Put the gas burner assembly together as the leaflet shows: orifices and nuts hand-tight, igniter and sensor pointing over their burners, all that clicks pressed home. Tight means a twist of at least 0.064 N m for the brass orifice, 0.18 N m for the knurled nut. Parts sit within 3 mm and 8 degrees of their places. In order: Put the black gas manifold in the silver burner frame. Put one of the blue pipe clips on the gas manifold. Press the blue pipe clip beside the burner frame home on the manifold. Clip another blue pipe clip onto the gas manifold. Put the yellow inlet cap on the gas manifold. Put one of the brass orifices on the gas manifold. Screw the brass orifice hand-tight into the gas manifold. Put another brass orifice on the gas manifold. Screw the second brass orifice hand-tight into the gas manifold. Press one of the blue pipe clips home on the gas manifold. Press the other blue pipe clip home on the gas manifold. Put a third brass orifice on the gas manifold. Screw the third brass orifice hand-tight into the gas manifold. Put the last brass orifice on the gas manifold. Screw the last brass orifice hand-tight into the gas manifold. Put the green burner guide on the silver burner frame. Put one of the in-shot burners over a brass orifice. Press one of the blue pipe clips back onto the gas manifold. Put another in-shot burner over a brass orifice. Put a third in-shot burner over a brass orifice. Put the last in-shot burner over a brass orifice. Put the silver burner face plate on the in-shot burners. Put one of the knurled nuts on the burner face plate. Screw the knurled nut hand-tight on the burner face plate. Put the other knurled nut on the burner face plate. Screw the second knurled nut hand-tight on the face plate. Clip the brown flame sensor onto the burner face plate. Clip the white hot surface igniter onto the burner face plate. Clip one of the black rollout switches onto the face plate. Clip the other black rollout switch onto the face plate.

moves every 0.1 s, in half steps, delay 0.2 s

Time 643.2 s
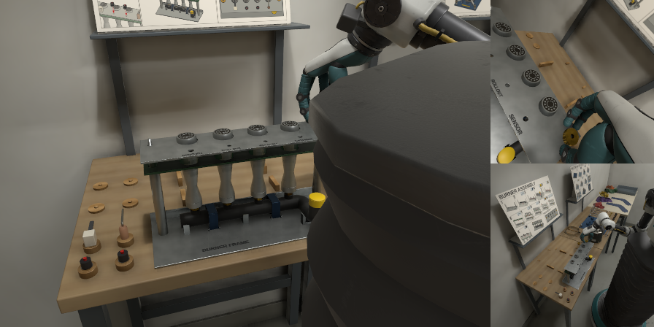C526 R533548396499600500432500573030t514525623i525567625m506572625r490543557l478541551e603532329

Rr500498504l500499504
hold
Ri499501500l500500503
Rr500500502
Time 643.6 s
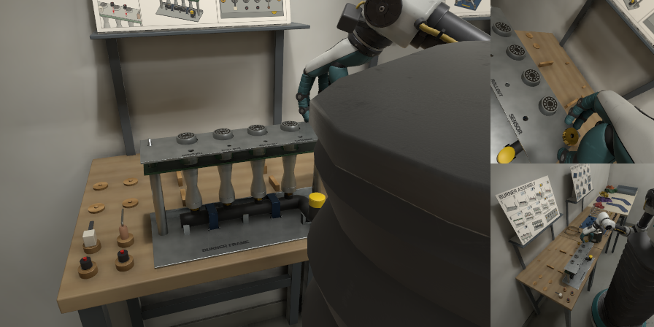C526 R533548396499600500432500573034t515522624i524571625m506572625r490540562l479539556e603532329

hold
R497492500r500501501
R499476501501504499500r500501501
R503464508501506499500
R516476527500508500500
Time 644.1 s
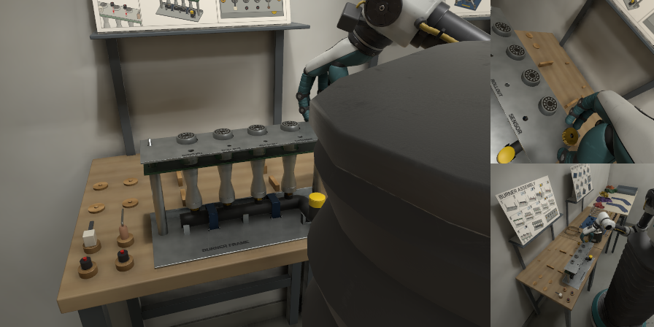C526 R533548396500600500432500573035t515522624i523571625m506571625r490540566l478539559e603532329

R531504549500512500500t500499500i500501500m500501500
R542538566499518499500
R544558575500522500500t500498500i500502500m500502500
R541574578500526500500
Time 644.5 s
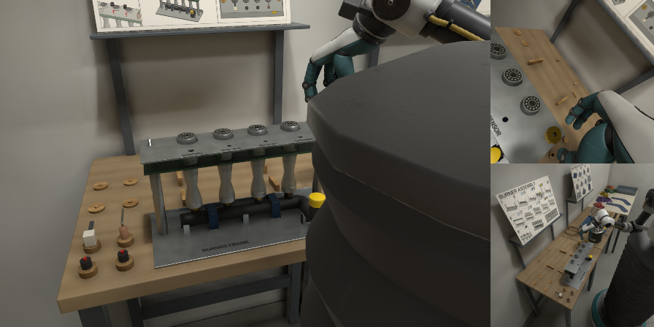C526 R536545400500600500436500577035t515522624i523572625m506572625r490540566l478539559e610528337

R536578576501528501500t500498500i500502500m500502500
R531580574503532500500
R531582574503534500500
R530582573501536499500m500501500
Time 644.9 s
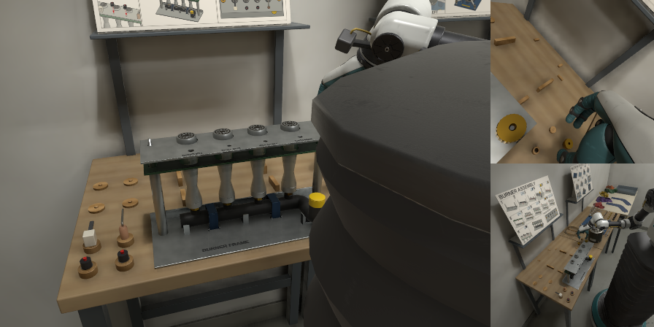C526 R546560417500600499451500587039t515519624i523574625m506574625r490540566l478539559e618522344

R527578564501536499500
R519568549501528499500
R512554531503520500500
R503530514
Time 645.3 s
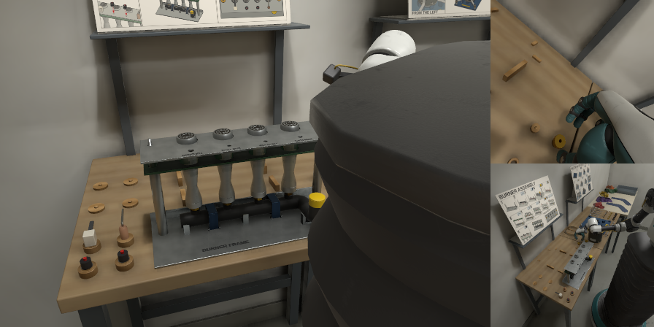C526 R552576431500600500473500596041t515519624i524575625m506575625r490540566l478539559e611525345

hold
R499498499500500500500
hold
R499498499
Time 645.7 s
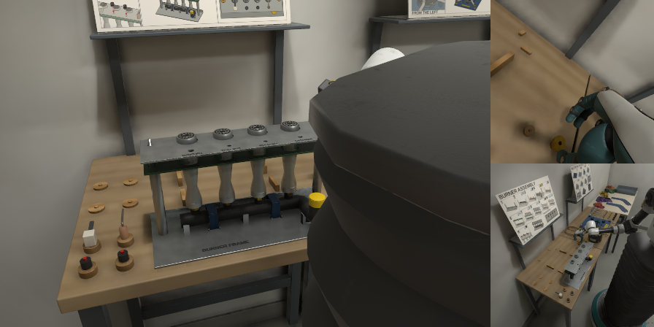C526 R553581434500600500479500598041t515519624i524575625m506575625r490540566l478539559e606527345

hold
R501512499
R507530496
R508540497
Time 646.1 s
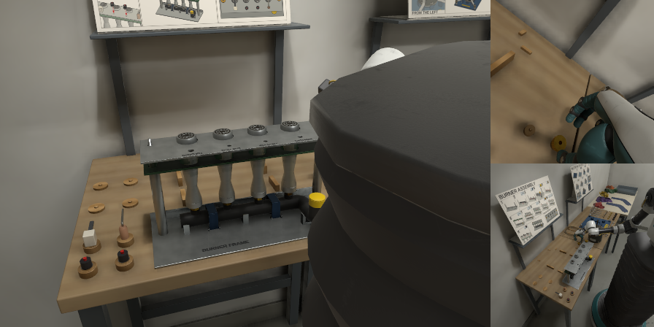C526 R553582434500600500479500598041t515519624i524575625m506575625r490540566l478539559e606527345

R506534497
R500522500
R499514499
R499506499
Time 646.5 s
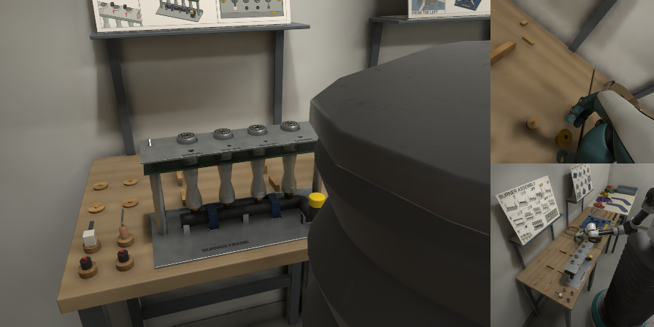C526 R554589434500600500479500598041t515519624i524575625m506575625r490540566l478539559e604528344

hold
hold
Rt500503500i500499500m500498500
Rt500505500i500496500m500496500
Rt500505500m500496500
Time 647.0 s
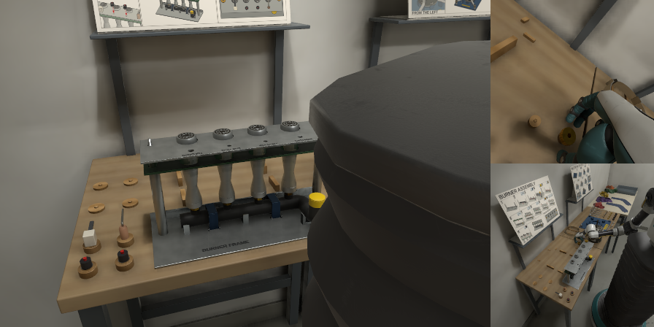C526 R554590434500600500479500598041t515519624i524575625m506575625r490540566l478539559e603528343

Rt500504500i500496500m500496500
Rt500504500i500496500m500496500
Rt500504500m500496500
Rt500504500i500496500m500496500
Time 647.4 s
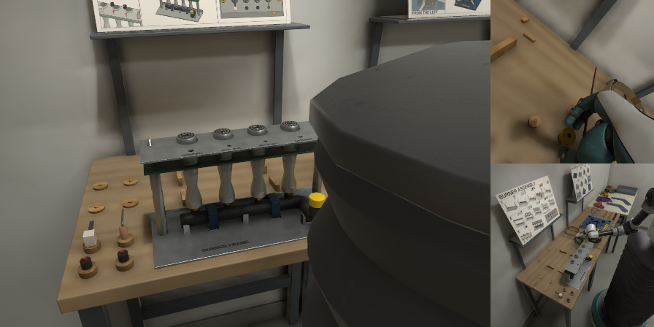C526 R554590434500600500479500598030t515525624i523570625m506570625r490540566l478539559e604528343

Rt500504500i500497500m500496500
Rt500504500i500496500m500496500
Rt500499500i500496500m500496500
Ri500501500m500496500
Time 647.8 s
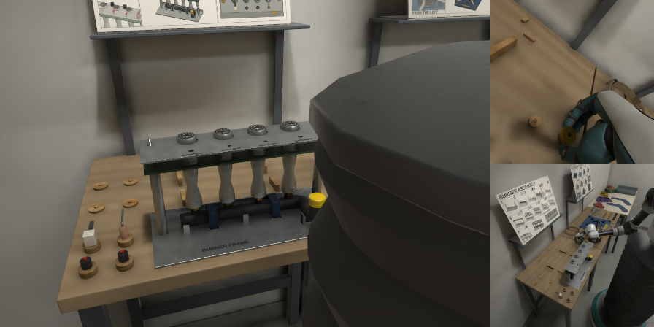C526 R554590434500600500479500598022t515528625i524566625m506565625r490540566l478539559e604528343

Rt501506499i500499500m500499500
Rt501513497i499497499m500498499r500500497l501501498
hold
Rt501510497r500500497l501501497
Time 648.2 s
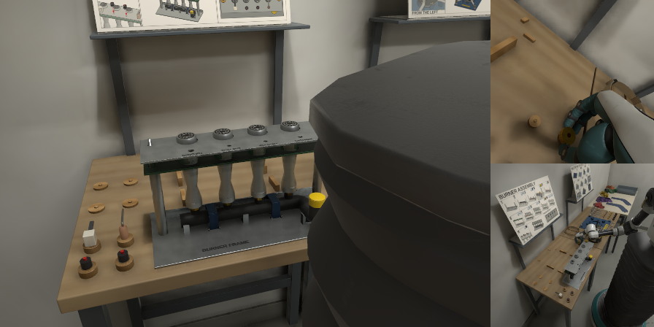C526 R554590434500600500479500598021t515527625i524565625m506563625r490540566l478539559e604528343

Ri500496499m500497498r500500497
R496490499r500500497l500500498
R494470497r500500497l500500498
R487444490r500500497l500500498
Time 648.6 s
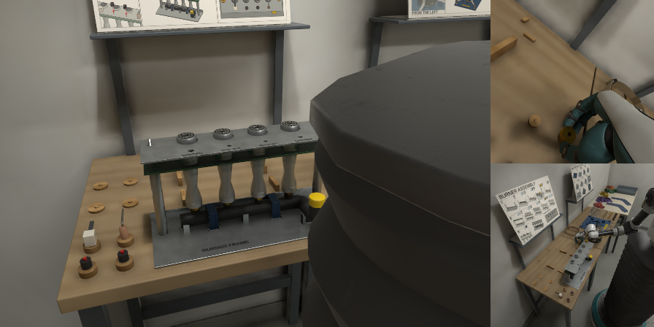C526 R554590434500600500479500598019t515530624i524565625m506563625r490540562l479540556e604528343

R475422474501502499500
R459408458i499495499r500501497l500501498
R449402449500502500500t501510498m500496499l500501498
R444400446t501511497i499493498m500495498l500501498
